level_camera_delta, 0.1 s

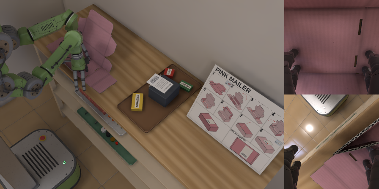R -319 1214 1020, 1 99 -15, -4 15 99, 126, tips 18 -74 147, 18 76 146, -18 74 146, -18 -74 147. L -370 1235 1230, 1 100 1, -68 0 74, 126, tips 18 74 147, 18 -74 147, -18 -74 147, -18 73 147. Base. Camera 2110, 0 80 60, 100 0 0

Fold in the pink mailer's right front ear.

R529490490501497501500t500500500i500500500m500500500r500500500 L496509500499500501491t500494502i500506502m500503500r500497502 B500500500
